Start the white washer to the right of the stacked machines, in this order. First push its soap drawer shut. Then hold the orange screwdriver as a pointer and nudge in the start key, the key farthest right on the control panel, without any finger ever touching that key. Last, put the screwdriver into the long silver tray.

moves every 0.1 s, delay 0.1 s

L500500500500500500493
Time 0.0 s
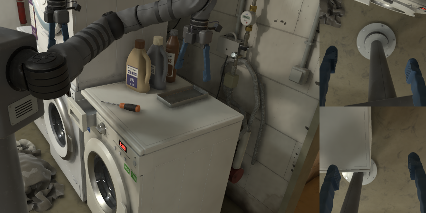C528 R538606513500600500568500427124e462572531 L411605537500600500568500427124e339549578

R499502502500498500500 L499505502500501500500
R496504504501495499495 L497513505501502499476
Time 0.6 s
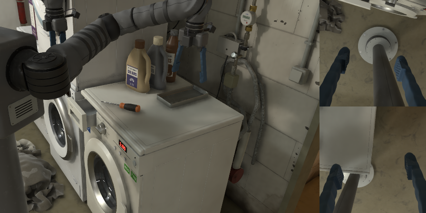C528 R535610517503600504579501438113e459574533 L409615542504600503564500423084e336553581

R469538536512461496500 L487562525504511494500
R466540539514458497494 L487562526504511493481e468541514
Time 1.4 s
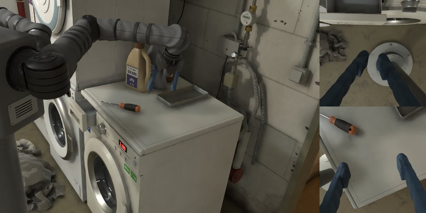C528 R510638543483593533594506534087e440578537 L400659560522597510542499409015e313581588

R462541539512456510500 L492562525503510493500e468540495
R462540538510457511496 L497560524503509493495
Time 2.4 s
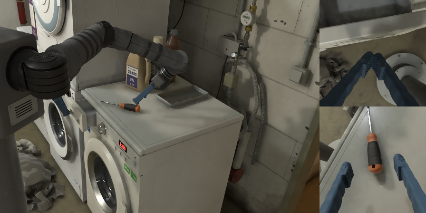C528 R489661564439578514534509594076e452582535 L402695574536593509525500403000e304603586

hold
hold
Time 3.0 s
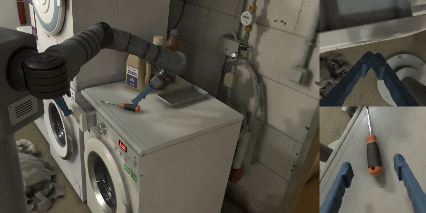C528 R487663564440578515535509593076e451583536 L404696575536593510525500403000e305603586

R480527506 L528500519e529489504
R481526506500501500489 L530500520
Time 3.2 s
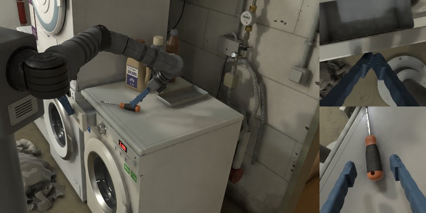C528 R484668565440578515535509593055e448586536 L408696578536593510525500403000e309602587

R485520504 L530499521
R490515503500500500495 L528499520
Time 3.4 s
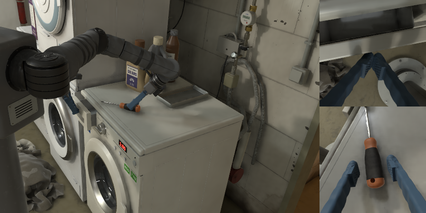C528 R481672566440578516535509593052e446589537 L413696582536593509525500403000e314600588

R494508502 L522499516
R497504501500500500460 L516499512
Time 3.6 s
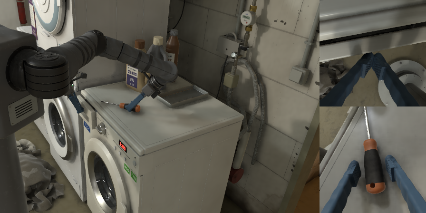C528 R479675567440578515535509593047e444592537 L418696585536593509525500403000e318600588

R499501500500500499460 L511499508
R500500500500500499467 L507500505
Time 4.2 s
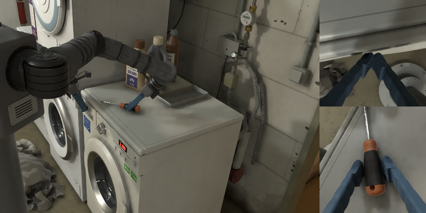C528 R478675567440578515535509593033e443592537 L422695588536593510526500403000e322600588

hold
R500494498499501500500 L496500497
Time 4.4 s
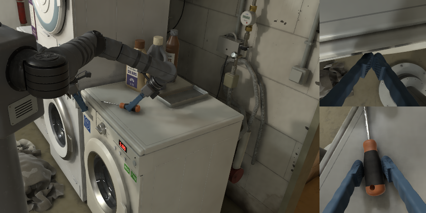C528 R478675567440578516535509593033e443592537 L422695588536593510526500403000e322600588

R499486496498503500500 L489498493500501500522
R496473488497508501500 L475495487
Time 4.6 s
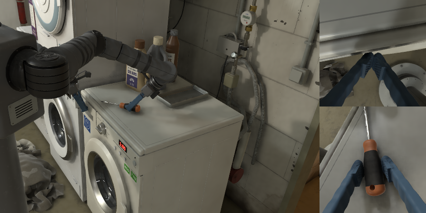C528 R479674566440578515536509593033e443592537 L421695587536593510525500403000e322600588

R492464478495513502500e485465502 L464492484500500500540
R485466460491520504500e486446499 L460490486500500500540
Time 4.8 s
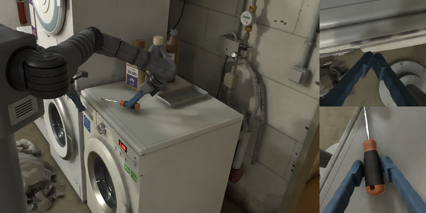C528 R478669564441579517541511591033e441589538 L417694585536593510525500403000e319600588

R479474448489524505500e491436494 L464490490500500500540
R481485457490519505500e501443491 L477493494499500500526
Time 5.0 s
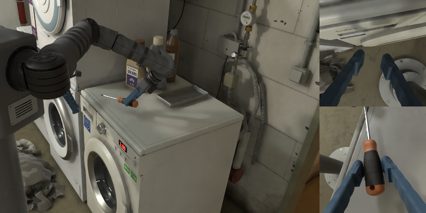C528 R476663557442579522552515584033e438581538 L410693582537593510525501403045e312598588

R488493475e510456490 L489497497
Re518466489 L497499499
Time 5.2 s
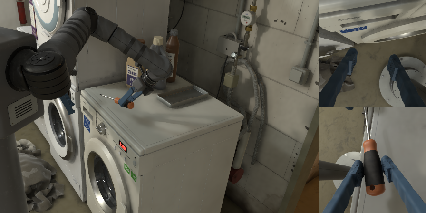C528 R472661550443578525562521576033e437570537 L406691581537592510525500403057e307597588

R498500495499501501500e521469488 L499500500500500501513
R490500477496509503500e515471489 L496498500
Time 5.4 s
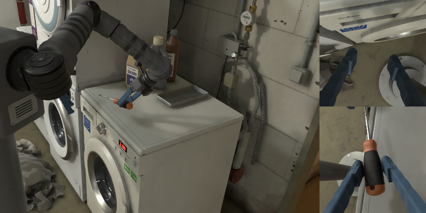C528 R472661549442578523562523575033e440564535 L406691581537593509525500403063e306597588

R480502453492520506500e507478491 L494497500
R473503434488528510500e508487494 L494497500
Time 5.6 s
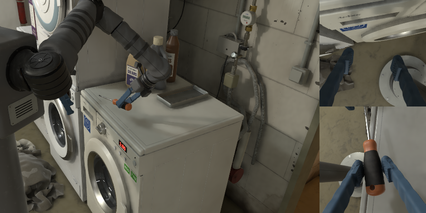C528 R470661545442578525566526571033e443559533 L405691581536593510525500403070e306596588

R472503426486531514500e518495494
R474503425486531517500e534504493 L499500500
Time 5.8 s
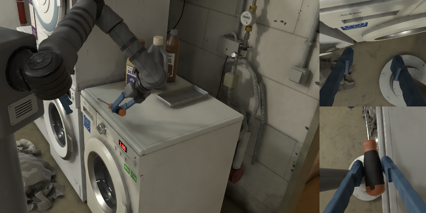C528 R466662533443577530575534556033e443556532 L404690581536593510525500403070e305596587

R477503424486531520500e551513490
R479505424488531522500
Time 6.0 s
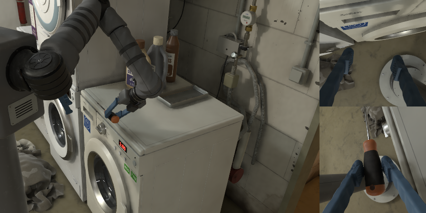C528 R462662520442573535580546538033e448556531 L404690581536593510525500403070e305596587

R481507425491531523500
R483512428494532523500
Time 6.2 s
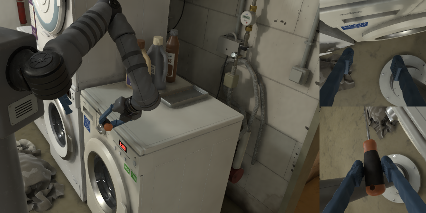C528 R458663506440568541579558519033e459559529 L404691581536593510525500403070e305596587

R484516432497532523500
R485521440500533522500
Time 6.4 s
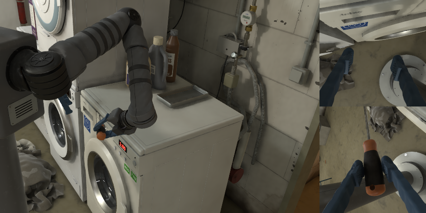C528 R455666491440560554570571499033e486570516 L404691581536593510525500403070e305596587

R488525448502533519500
R492523462502527513500
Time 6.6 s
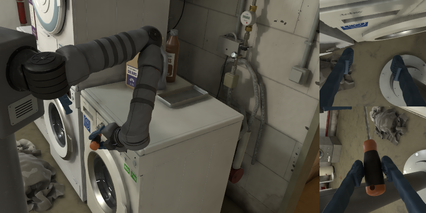C528 R453670482445551566559580486033e504582500 L404690581536593510525500403070e305596587

R498519475501520508500
R501515484500515504500e523521446
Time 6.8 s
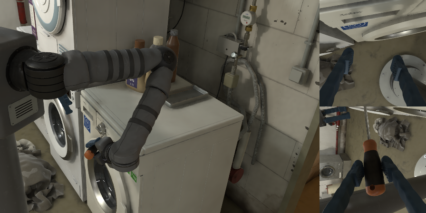C528 R452673477451548573553583481033e509588492 L404690581536593510525500403070e305596587

R503513487501513503500e526497426
R504513488501512502500e527481397
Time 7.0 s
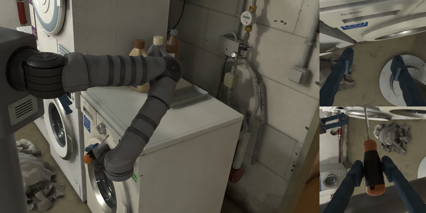C528 R452676475456547577549584477033e513593483 L404691581536593510525500403070e305596587

R503514489501513502500e519478384
R507521486499517502500e505490378
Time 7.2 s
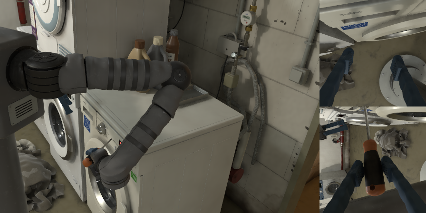C528 R453678473462545581546585474033e519590467 L404691581536593510525500403070e305596587

R513529482499522502500e490505376
R517533479499525502500e478516384
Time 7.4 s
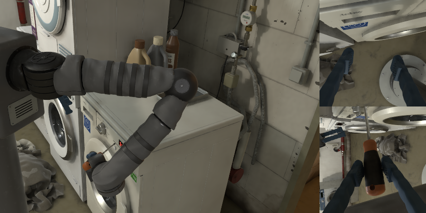C528 R454682471470545584542586469033e521587446 L404691581536593509525500403070e305596587

R517530480500524501500e472520406
R513524484500519501500e474518434
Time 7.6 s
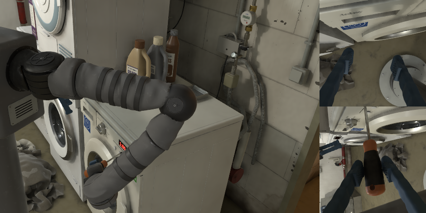C528 R457688467482544588536586464033e518590424 L404690581536593510525500403070e305596587

R510516489500513501500
R506510494500508501500
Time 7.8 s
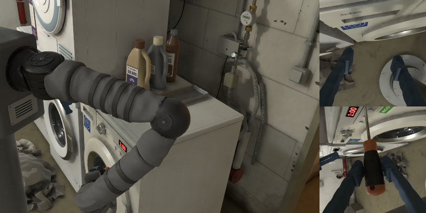C528 R460692465492544589531586460033e513593410 L404691581536593510525500403070e305596587

hold
R501502499
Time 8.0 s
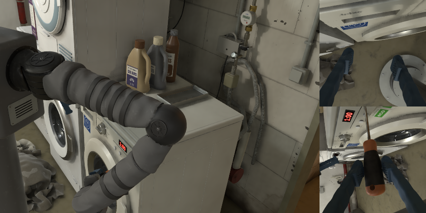C528 R461693464495544590528587459033e511595405 L404691581536593510525500403070e305596587

hold
hold
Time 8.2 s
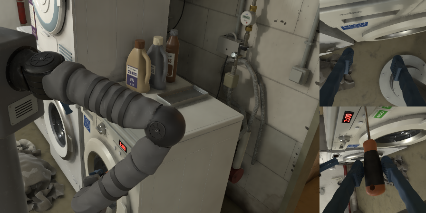C528 R461693464496544590528587459033e510596404 L404691581536593510525500403070e305596587

hold
R501499501
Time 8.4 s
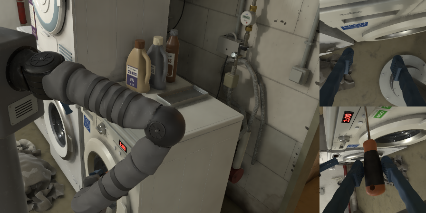C528 R461693463496544590528587459033e510596404 L404691581536593510525500403070e305596587

R502499502
R503500503
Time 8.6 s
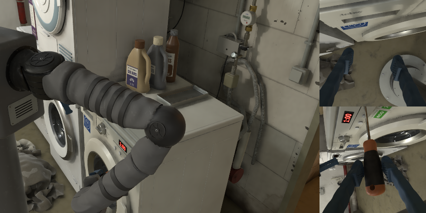C528 R461693464496544590528587459033e510595404 L404691581536593510525500403070e305596587

R504500503500499500500
R504500503
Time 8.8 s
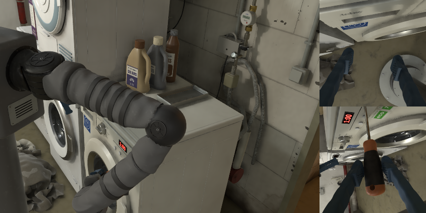C528 R461693464496544590528587459033e511595405 L404691581536593510525500403070e305596587

R505500503
R504500504
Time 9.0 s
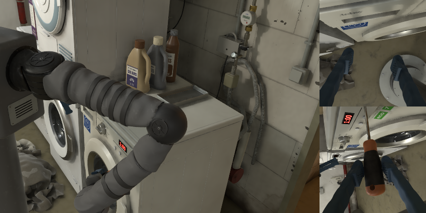C528 R462693465495544590528587459033e511595406 L404691581536593510525500403070e305596587

R505500504
R504500504
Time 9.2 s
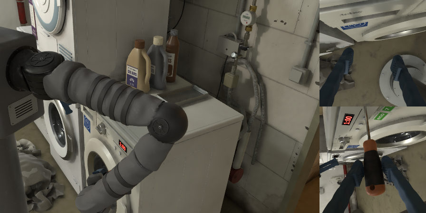C528 R463693465495544590528587459033e512595407 L404691581536593510525500403070e305596587

R505500504
R505500504
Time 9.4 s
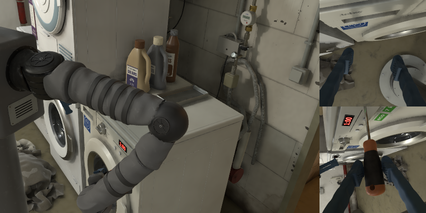C528 R463693466495544589528587459033e512594408 L404691581536593510525500403070e305596587

R500500500
hold
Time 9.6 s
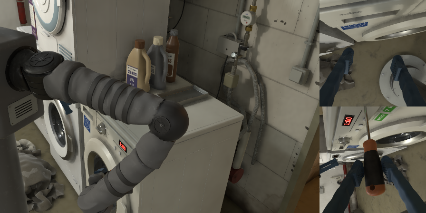C528 R464693466494544589529586459033e512594408 L404690581536593510525500403070e305596587

hold
hold
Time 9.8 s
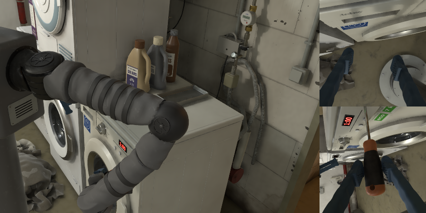C528 R463693466495544590529587459033e512594408 L404691581536593510525500403070e305596587

hold
hold
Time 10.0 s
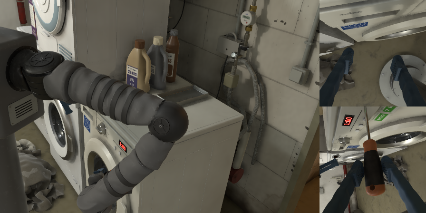C528 R463693466495544589528587459033e512594408 L404691581536593510525500403070e305596587

R495499496
R490499492
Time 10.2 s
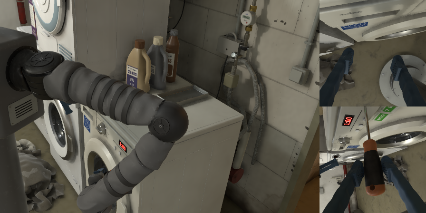C528 R463693465495544589528587459033e512594408 L404691581536593510525500403070e305596587

R486499489
R486499489
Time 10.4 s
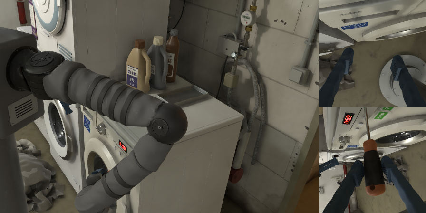C528 R461693464495544590529587459033e511595407 L404691581536593510525500403070e305596587

R491499492
R495499496
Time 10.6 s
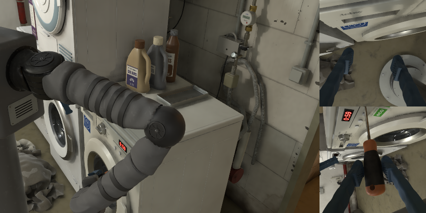C528 R459693462495544590528587459033e510596404 L404691581536593510525500403070e305596587

hold
hold
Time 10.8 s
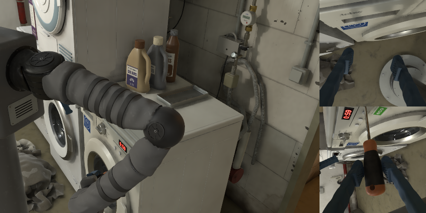C528 R458693462495544590529587459033e510596403 L404691581536593510525500403070e305596587

hold
hold
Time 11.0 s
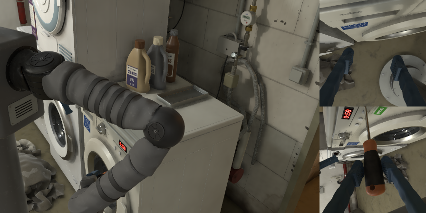C528 R458693462495544590529587459033e510596403 L404691581536593510525500403070e305596587

hold
hold
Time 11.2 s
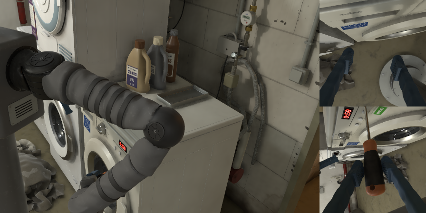C528 R458693462495544590529587459033e510596403 L404691581536593510525500403070e305596587

hold
hold
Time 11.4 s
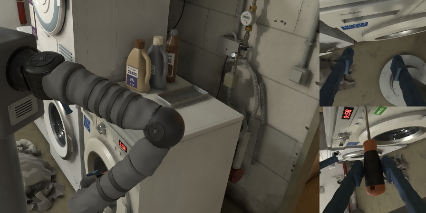C528 R458693462495544590528587459033e510596403 L404691581536593510525500403070e305596587

hold
R500491500502500501500
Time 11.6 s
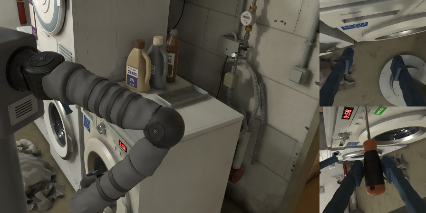C528 R458693462495544590528587459033e510596403 L404691581536593510525500403070e305596587

R499480500503500503500
R497461499506500505500e512485522
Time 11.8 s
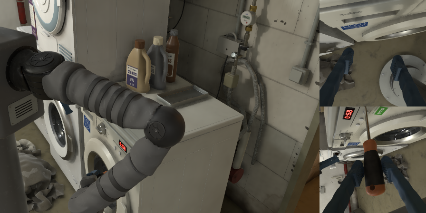C528 R458691462495543590528587460033e510596404 L404690581536593510525500403070e305596587

R498446500509500506500e514478527
R508436503
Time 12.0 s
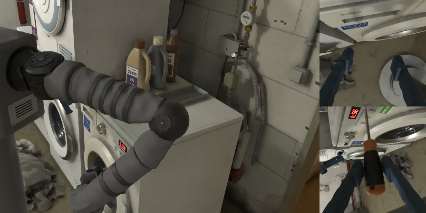C528 R458686461493542591525589461033e512594408 L404691581536593510525500403070e305596587

R521435509505499502500
R534451521500498500500
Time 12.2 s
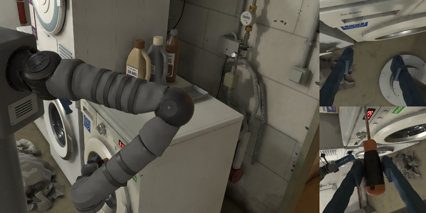C528 R459674462492538592523591465033e515588415 L404691581536593510525500403070e305596587

R542466533497497498500
R544480544494496497500
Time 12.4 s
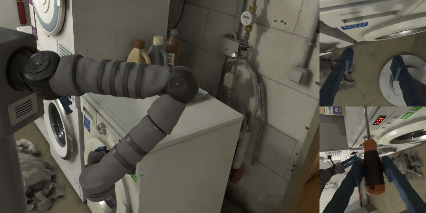C528 R465666465490539592524590464033e518579427 L404691581536593510525500403070e305596587

R543489550492495496500
R541495555490495496500
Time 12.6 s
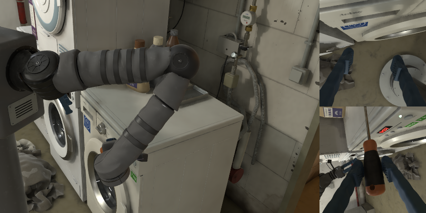C528 R475662475488544589527588460033e518565449 L404691581536593510525500403070e305596587

R538498558489496495500e472462601
R533499561488497494500
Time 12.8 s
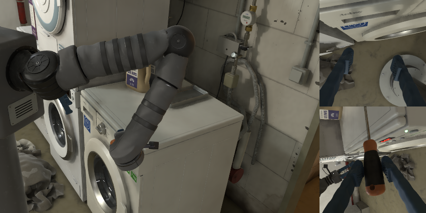C528 R480662483487548586530585457033e517561457 L404691581536593510525500403070e305596587

R529500562487498493500
R526500564487499491500
